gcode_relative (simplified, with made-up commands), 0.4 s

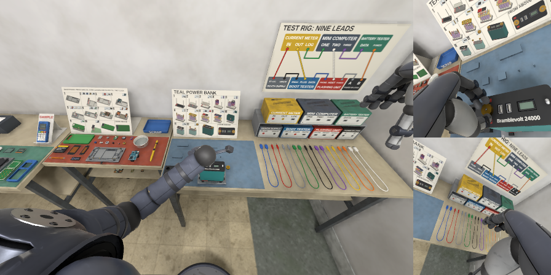R 444 -192 560, 0 0 -100, 100 0 0, 96, tips 15 -12 123, 21 106 124, 4 106 125, -13 107 122, -28 104 102. L 525 198 123, 0 0 -100, -78 -63 0, 14, tips 14 -33 124, 23 -62 124, 6 -61 124, -10 -40 64, -21 -39 57. Base. Camera 126 28 740, 66 24 -71, 34 -94 0

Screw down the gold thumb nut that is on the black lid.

T2 G91 G1 X0.0 Y-0.1 Z-0.9 A-0.2 B0.4 C-13.0 S0.3
T2 M100 (thumb) -1.5 6.9 2.8
T2 M100 (index) 0.2 -1.3 1.1
T2 M100 (middle) 0.1 -2.0 2.0
T2 M100 (ring) 0.2 -0.7 -3.1
T2 M100 (little) -0.3 -1.2 -2.7
